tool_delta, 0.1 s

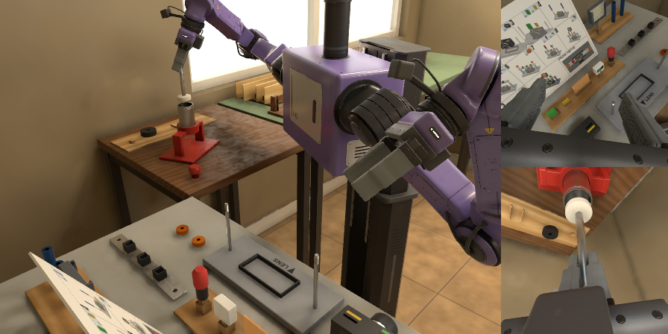R -239 287 1302, -43 90 4, -8 1 -100, 11. L 140 283 514, -79 60 -12, 10 32 94, 94. Base. Camera 577, -2 44 90, 100 4 0

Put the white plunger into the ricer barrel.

R506500512500500500497 L500500500 B500500500
